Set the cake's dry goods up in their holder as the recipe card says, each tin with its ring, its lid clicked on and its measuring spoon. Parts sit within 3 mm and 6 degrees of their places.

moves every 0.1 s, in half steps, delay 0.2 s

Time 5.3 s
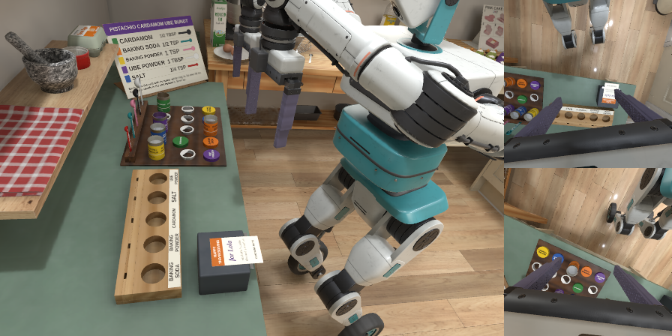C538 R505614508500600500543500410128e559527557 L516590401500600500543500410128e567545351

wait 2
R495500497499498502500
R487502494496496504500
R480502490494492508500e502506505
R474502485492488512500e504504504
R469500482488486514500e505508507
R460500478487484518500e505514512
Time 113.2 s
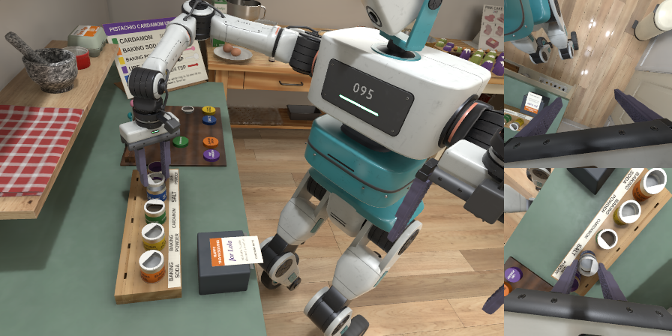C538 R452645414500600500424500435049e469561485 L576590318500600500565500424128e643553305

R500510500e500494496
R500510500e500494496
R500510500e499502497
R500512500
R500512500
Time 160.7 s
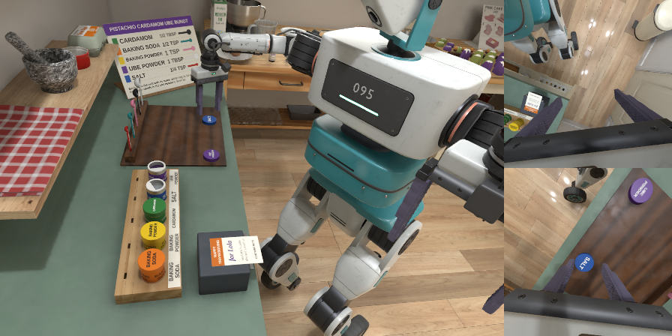C538 R475656531500600499420500440067e549589545 L576590318500600500565500424128e643553305

R500504500
hold
hold
hold
R500508500
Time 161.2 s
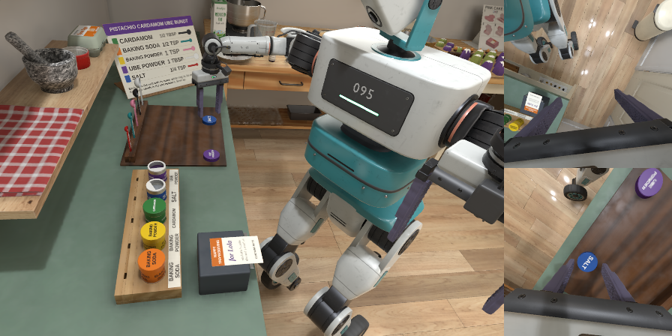C538 R475659533500600500419500441067e549589545 L576590318500600500565500424128e643553305

R502520501e501490503
R502530501e493478505
R503534499500500500492e493478505
R500526500e492488503
R500516500500500500500
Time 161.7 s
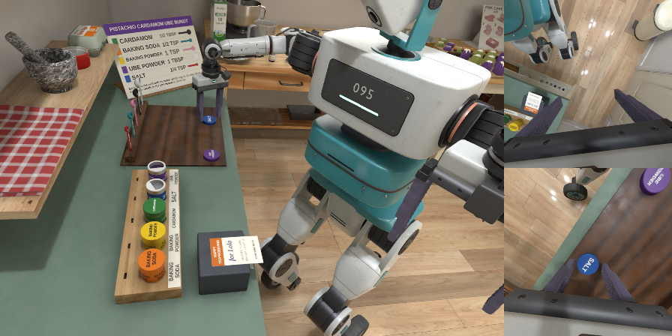C538 R475664533500600500419500441067e549587546 L576590318500600500565500424128e643553305

hold
hold
R500500500500500500460
R500500500500500500460
R500500500500500500490
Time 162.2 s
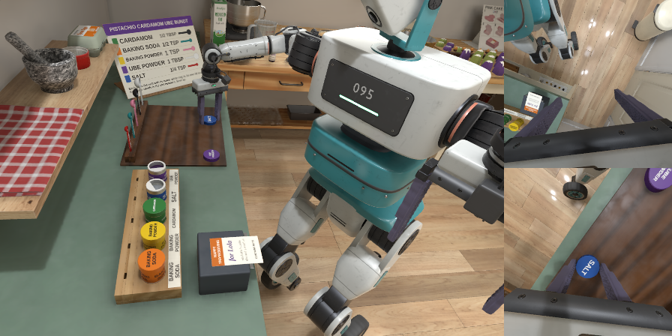C538 R475667533500600500419500441055e548586546 L576590318500600500565500424128e643553305

R500500500500500500490
R500500500500500500490
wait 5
R498490495
R496480485
R491474455
R486472426e470500501
R480468410500498500500e458502499
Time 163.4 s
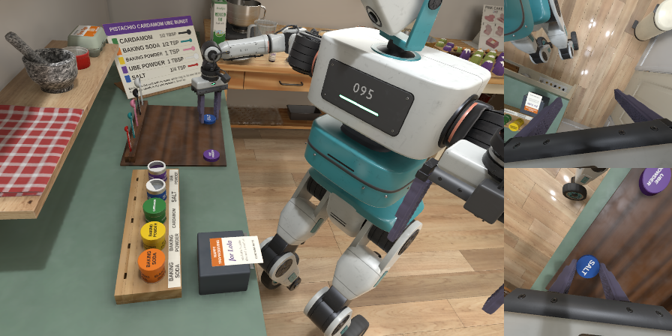C538 R475665530500600500419500441054e547585546 L576590318500600500565500424128e643553305

R479468402e445500497
R481468399e436496495
R481468399498498499500e428494491
R479468398e421488487
R479470398e414488479
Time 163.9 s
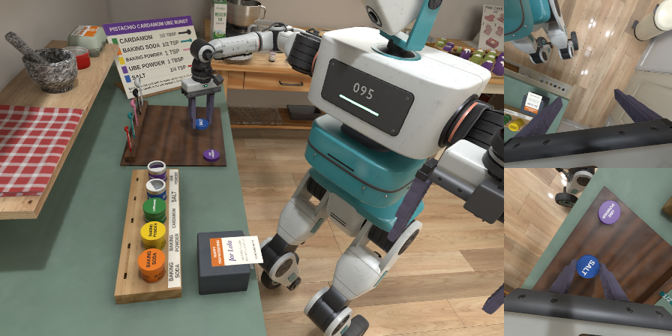C538 R470656504500600500420500440054e534584546 L576590318500600500565500424128e643553305

R479468400498498499500
R479468400
R479468398
R479468398499498502500
R479468398
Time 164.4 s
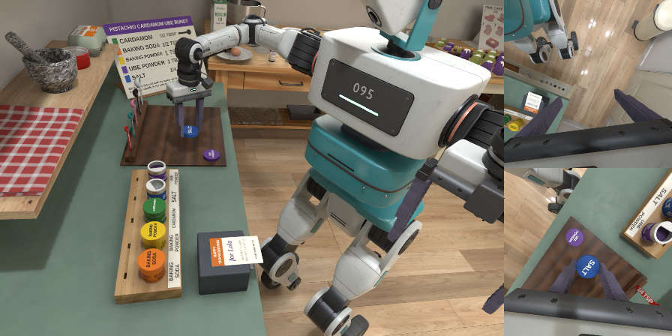C538 R464647476501600500421501439054e510579539 L576590318500600500565500424128e643553305

R479470400498498499500
R480470401498498499500
R479468398
R479470398497498501500e442456415
R479472398e451452411
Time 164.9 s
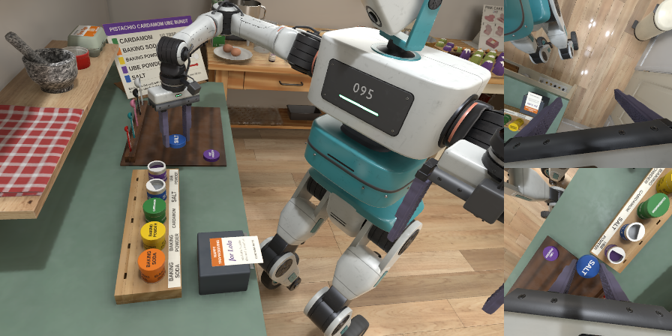C538 R458638448501600500422501438054e486567521 L576590318500600500565500424128e643553305

R479478400499498502500e458464410
R480486405e466476411
R485504419
R487520437
R491534464
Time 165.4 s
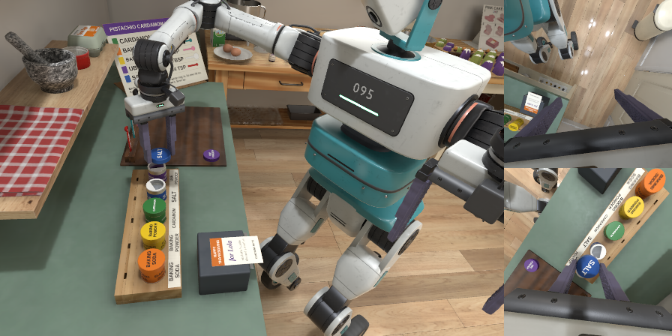C538 R453633421500600500423501437054e472557495 L576590318500600500565500424128e643553305

R496540487
R498534499
R500520500
R500508500
R500502500
